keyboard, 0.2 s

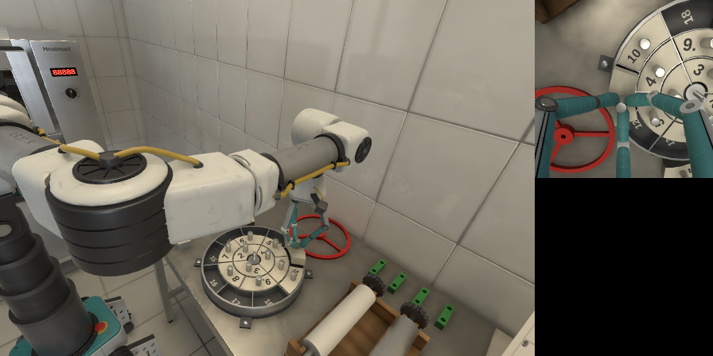R 106 460 468, 0 100 0, -95 0 31, 9, tips 0 -13 199, 7 4 199, -10 5 199. Base. Camera 543, 4 51 86, 100 -7 0

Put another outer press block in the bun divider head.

> a2 f2 x9
